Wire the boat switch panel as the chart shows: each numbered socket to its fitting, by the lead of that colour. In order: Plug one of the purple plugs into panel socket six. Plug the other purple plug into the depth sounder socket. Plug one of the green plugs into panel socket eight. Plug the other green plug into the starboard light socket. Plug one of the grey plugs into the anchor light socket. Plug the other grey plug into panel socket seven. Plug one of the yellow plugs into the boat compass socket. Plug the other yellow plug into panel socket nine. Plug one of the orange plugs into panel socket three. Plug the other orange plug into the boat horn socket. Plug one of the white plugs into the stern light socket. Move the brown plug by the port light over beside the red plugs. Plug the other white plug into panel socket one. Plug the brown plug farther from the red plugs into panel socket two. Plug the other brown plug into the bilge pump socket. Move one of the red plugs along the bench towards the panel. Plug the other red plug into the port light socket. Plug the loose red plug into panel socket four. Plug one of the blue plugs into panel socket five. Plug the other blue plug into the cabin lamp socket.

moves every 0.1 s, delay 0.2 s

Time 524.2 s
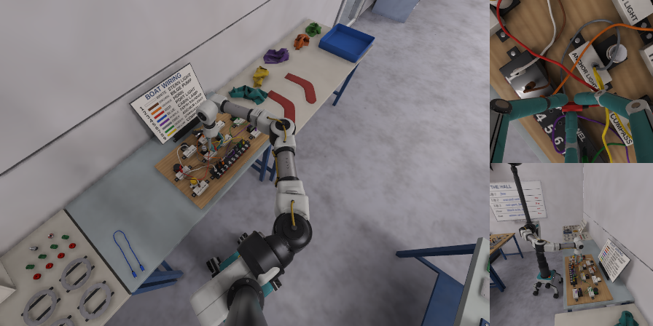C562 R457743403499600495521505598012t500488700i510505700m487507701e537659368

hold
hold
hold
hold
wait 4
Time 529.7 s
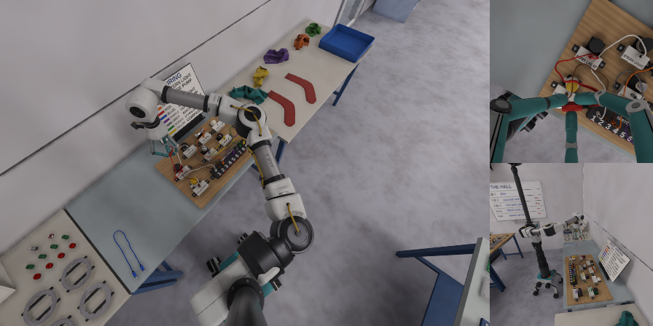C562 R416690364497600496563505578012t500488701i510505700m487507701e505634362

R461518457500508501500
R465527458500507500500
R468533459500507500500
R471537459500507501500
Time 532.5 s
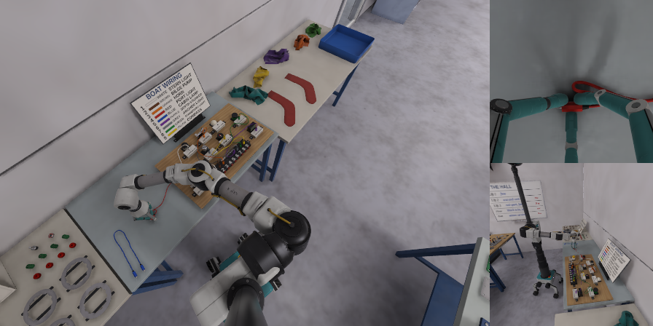C562 R373772312495600497586505551012t500488701i510504700m487507701e461676330

Rt500492499i507507499m496502498
Rt500492499i507507500
R500499499t500498500i505504500
R500497499t500501500i503502500m500500501
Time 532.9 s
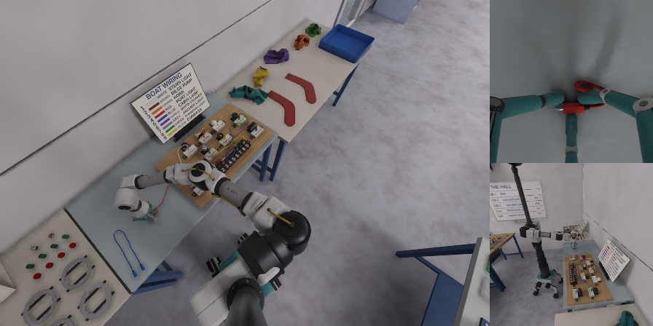C562 R374773312496600497586505551024t500481699i515509699m484509699e462676330

R501490500
R502482501499499501500i500500501
R504479505496495504500i498498501
R507481508493489507500i497497500
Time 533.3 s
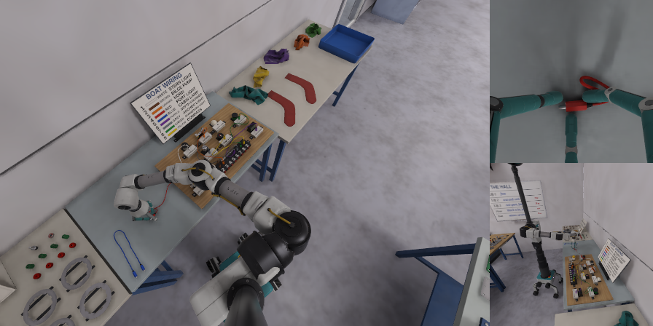C562 R374771312496600497586505551027t500481699i519512699m484509700e462675331

R509485512490485509500
R511487513489483511500
R511490514488483511500
R511490514488483512500
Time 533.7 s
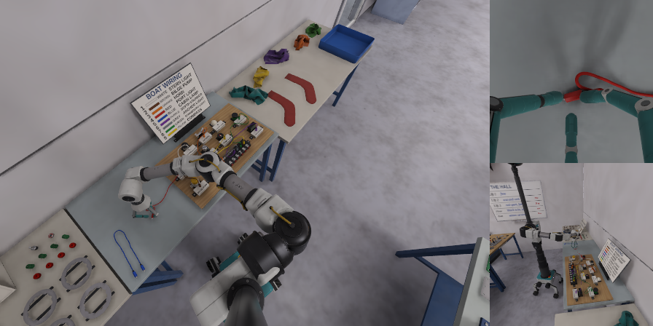C562 R376765315489599488578516561025t500481699i516509699m484509700e468674339

R511490515488482511500
R511491515488482512500
R510491514488482511500
R509492513489484511500
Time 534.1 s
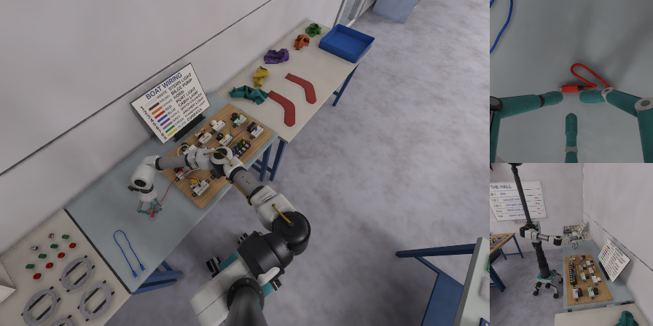C562 R379762319480594472561535572025t500481699i516509699m484509700e480678347

R506494509492488508500
hold
R501498500
hold
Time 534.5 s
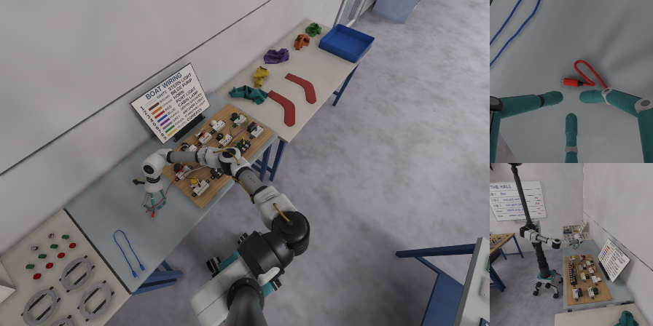C562 R381759322476587457543549576025t500481699i516509699m484509700e487684350

hold
hold
R501492498500501500500
R503486498
R510484496500503500500
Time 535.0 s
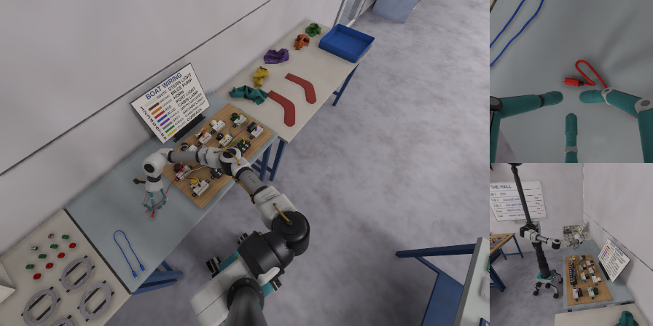C562 R381759322476586456542550576025t500481699i516509699m484509700e487685350

R517488495500504500500
R516493495
hold
hold
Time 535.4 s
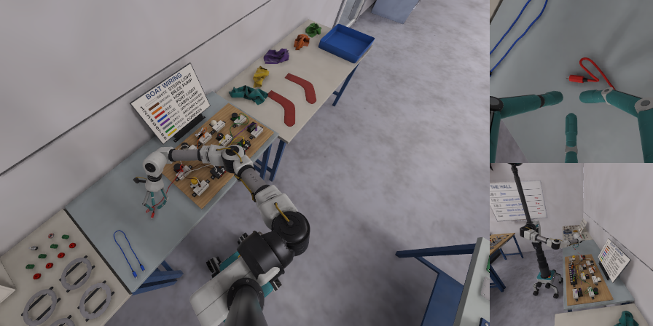C562 R384755321474586457544550575025t500481699i516509699m484509700e491683353

hold
hold
hold
B504499503
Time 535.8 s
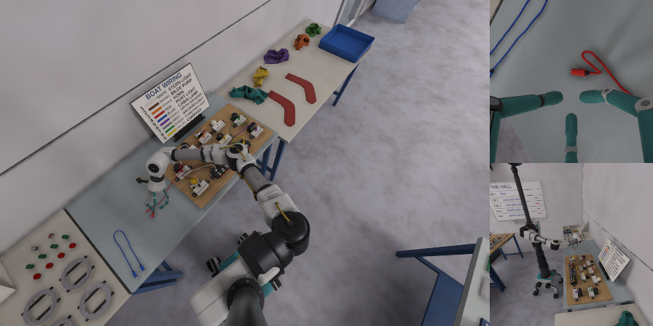C562 R386754321474586457545550574025t500481699i516509699m484509700e494683354

B514495514
B528489528
B542484541
B552481549
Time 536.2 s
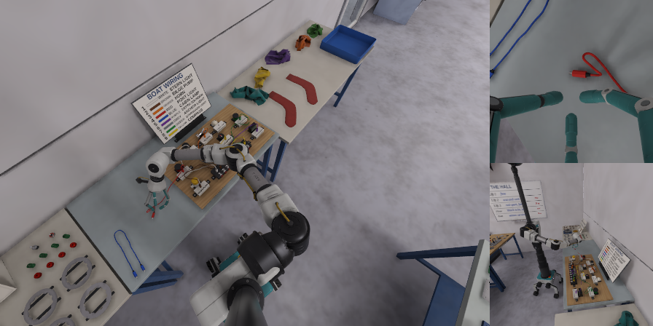C562 R386754322474586457545550574025t500481699i516509699m484509700e493683356

B556480554
B555480553
B548483547
B538487536
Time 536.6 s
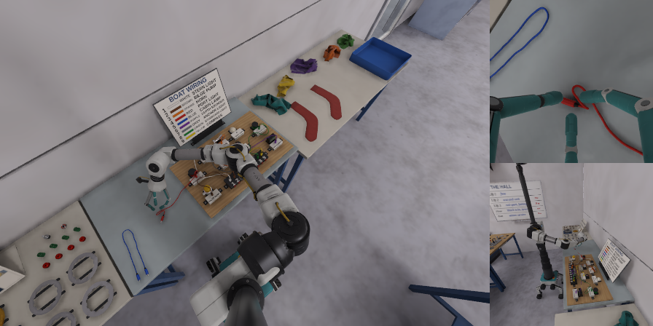C562 R386754321474586457545550574025t500481699i516509699m484509700e491683358

B523492523
hold
hold
hold
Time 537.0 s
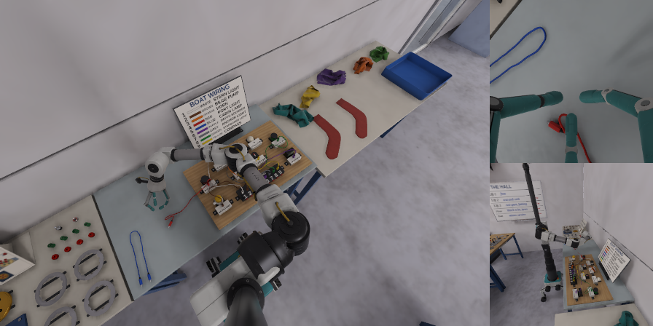C562 R385754319474586457545551574025t500481699i516509699m484509700e493683352

hold
hold
hold
hold
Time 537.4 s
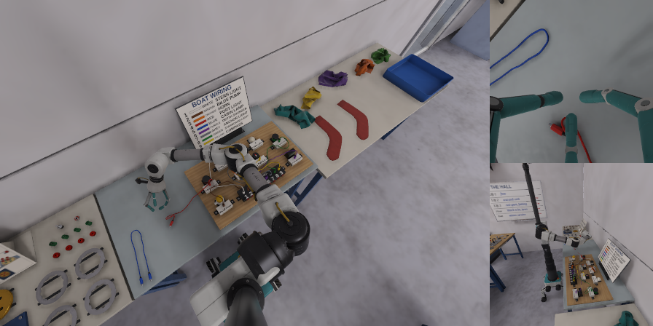C562 R386754320474586457545550574025t500481699i516509699m484509700e493683354

hold
hold
R513499495500504500500
R526499492499509501500
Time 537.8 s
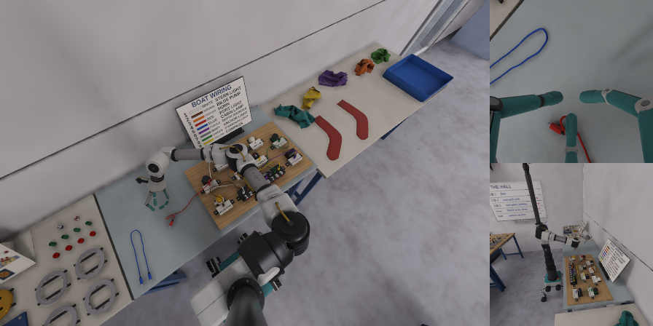C562 R386754321474586457545550574025t500481699i516509699m484509700e494683354

R542499488499514501500
R551499486498517501500
R555499484498518501500
R555500484498518501500
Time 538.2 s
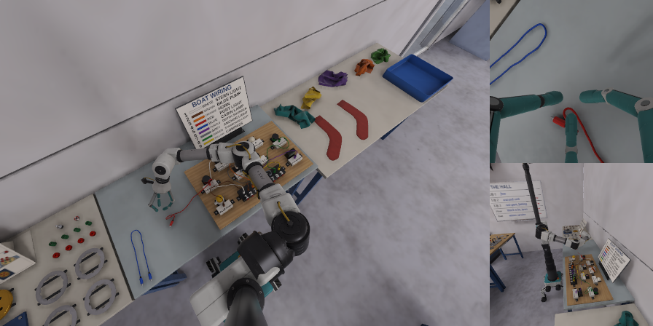C562 R393754319470586459550551570025t500481699i516509699m484509700e503683358

R550499484498517501500
R543500486498514501500
R532503489498510501500
R521507493
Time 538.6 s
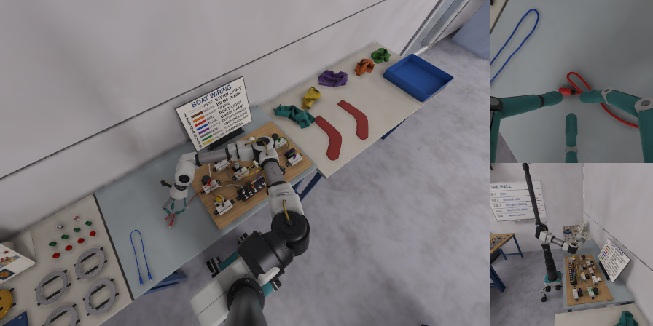C562 R410754315460585465563553556025t500481699i516509699m484509700e524683364

R510507495
R504504497500501499500
hold
hold
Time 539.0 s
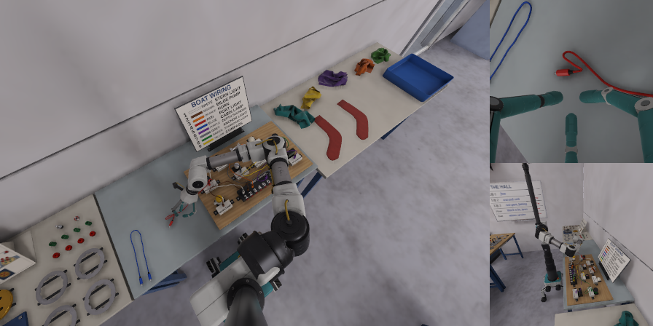C562 R418756313456584468567555550025t500481699i516509699m484509700e533683364

hold
R500509499
R499520499
R500530499
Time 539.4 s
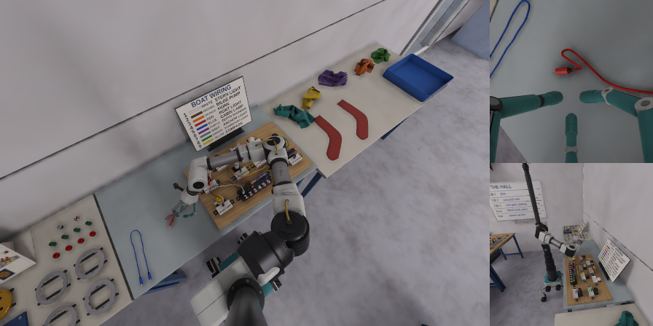C562 R419756312456584468568554549025t500481699i516509699m484509700e533683364

R500534499
R500531499
R499524500
R495514505
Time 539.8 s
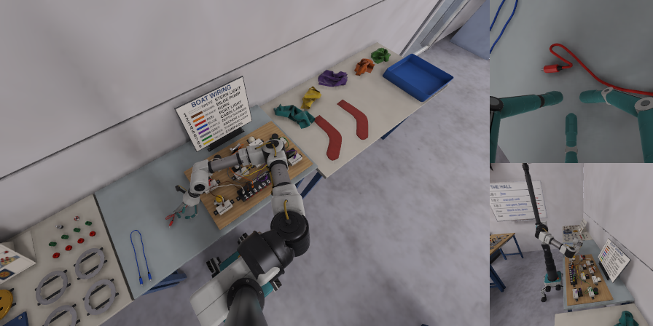C562 R419766312456584468568554549025t500481699i516509699m484509700e533687363

R491506511
R486501517
R483499522e490499500
R482499524e490498500
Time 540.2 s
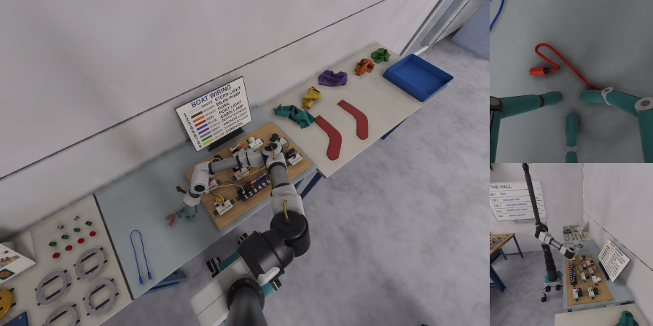C562 R417771315456584468568554549025t500481699i516509699m484509700e532691361

R482499525
R482499524
R482499524
R482499524
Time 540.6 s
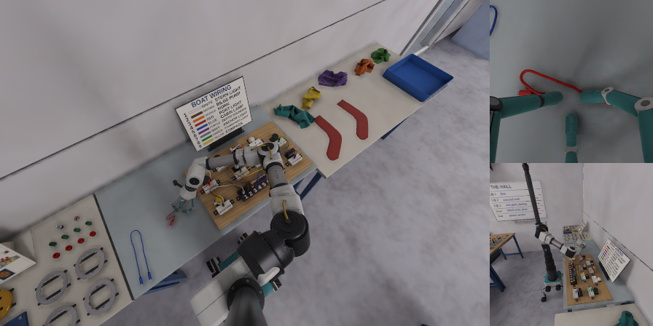C562 R412772322456584468568554549025t500481699i516509699m484509700e528690361

R482499524
R482499524
R482499524
R483499522
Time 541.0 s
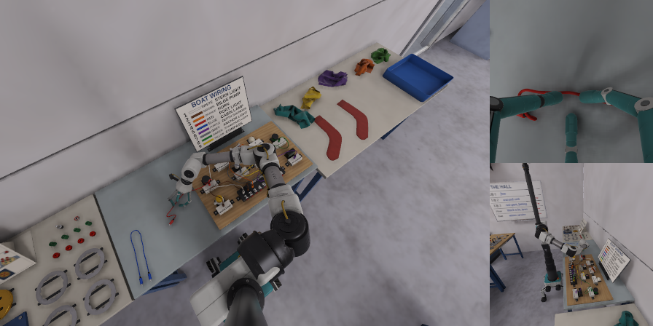C562 R405772332456584468568554549024t500481699i516509699m484509700e524691360

R485498519i500501501
R491492512
R496484505
R500475497501498500500
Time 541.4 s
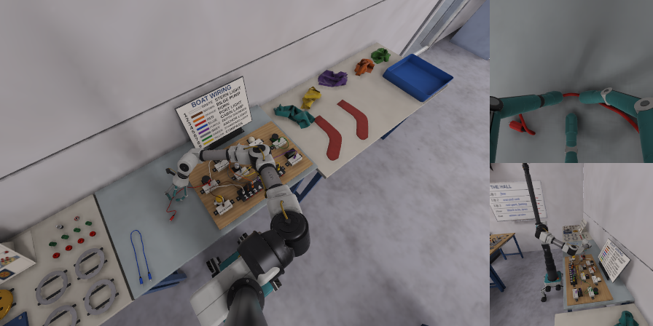C562 R399772339456584467568554549024t500481699i515509699m484509700e518692359

R502472489501496500500
R503476483501490500500
R504483479501485499500
R504489475501480499500
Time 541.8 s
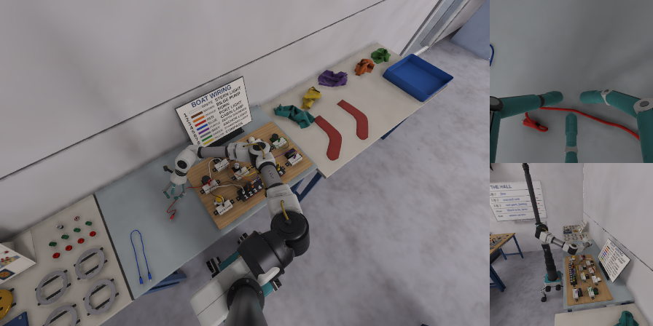C562 R399764339457584467567554551025t500481699i516510700m484509700e518688360

R505493472501479499500
R505495470501479499500
R506496469501479499500
R506496469502479499500
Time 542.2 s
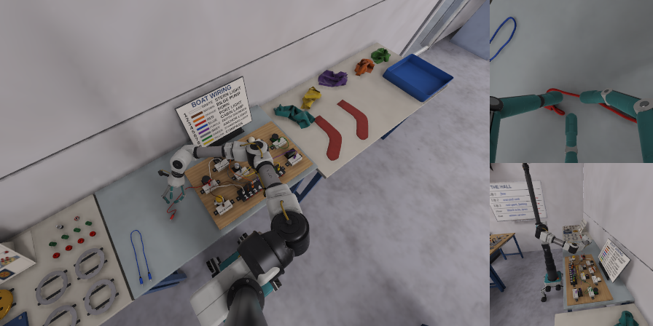C562 R401761330466585460554553565024t500481699i516510700m484509700e515687360

R505496469502479499500
R505496471502480499500
R504497474501482498500
R503498483500488499500
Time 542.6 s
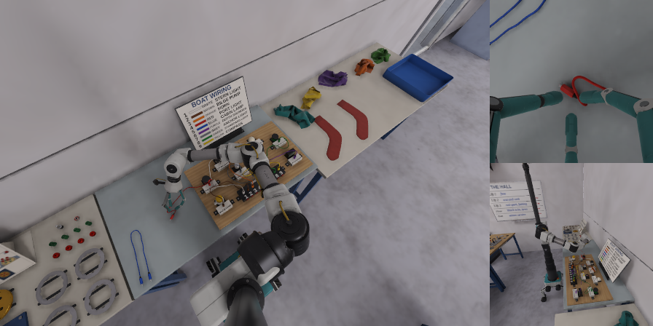C562 R404760320477586454537551578024t500481699i516510700m484509700e510686359

R501498490500494499500
hold
hold
hold
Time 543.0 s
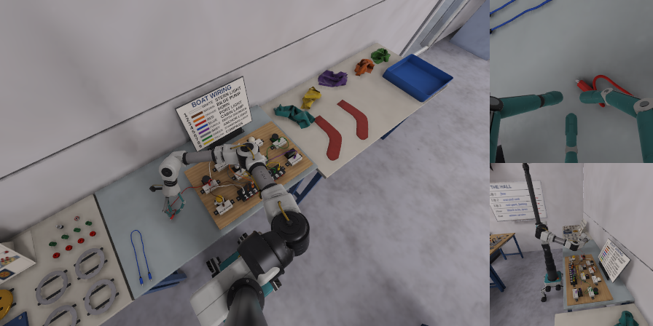C562 R406759315485586452527550582024t500481699i516510700m484509700e505686358

R497498498506495499500
R495498498512491499500
R492497497517487499500
R492498496518487498500
R492497496518486498500
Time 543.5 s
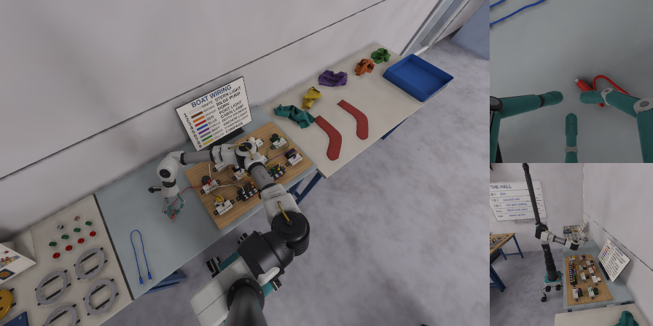C562 R406759314486588454525548584024t500481699i516510700m484509700e502684358

R493498496518486498500
R493498496518486498500
R493498496518486498500
R493498496518486498500
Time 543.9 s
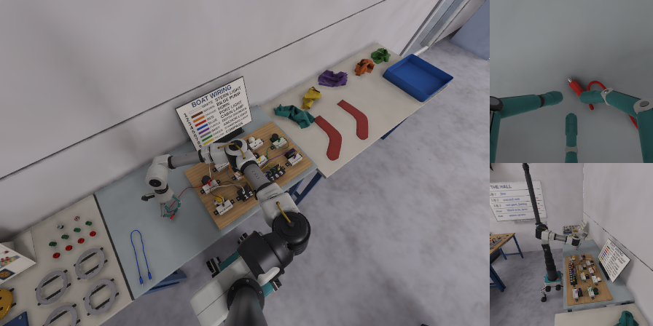C562 R404759315494596472511529595024t500481699i516510700m484509700e493677356

R493498496517487498500
R496498497513491498500
Re489489495
R500499499
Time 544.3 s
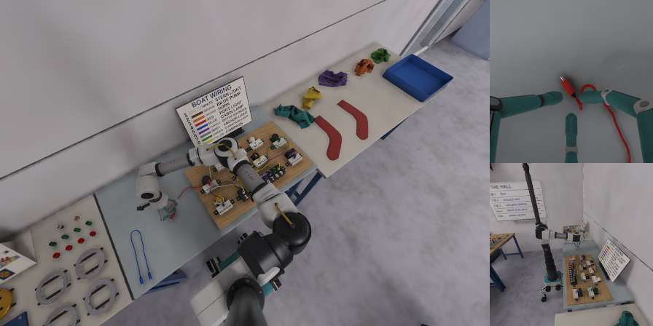C562 R402759316499600494493506600024t500481699i516510700m484509700e483670352

hold
hold
hold
Rt500508501i505503500m507496500
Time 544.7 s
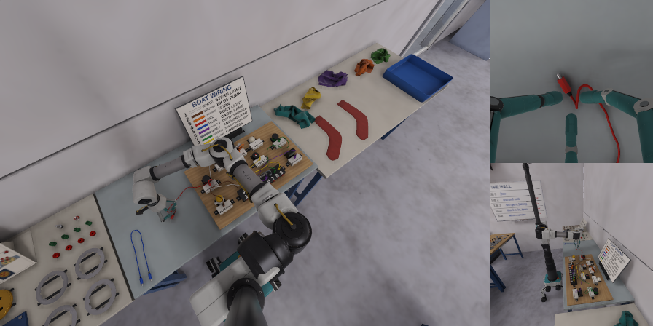C562 R402759316500600500489500599024t500481699i516510700m484509700e481667351

hold
Rt500506500
hold
hold
hold
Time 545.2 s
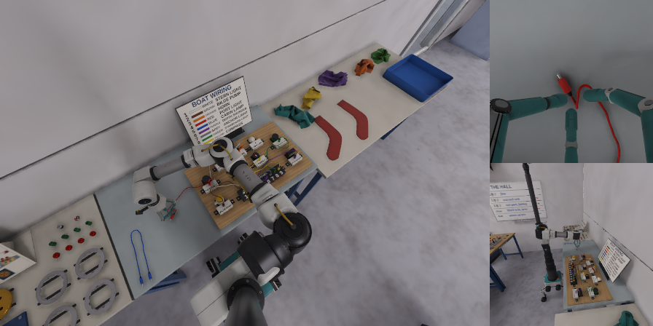C562 R401759316500600500489500599018t500489700i520512700m490506700e481667351

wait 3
R502508493
R504518488500499500500
R505528484
R504531486
R503528491
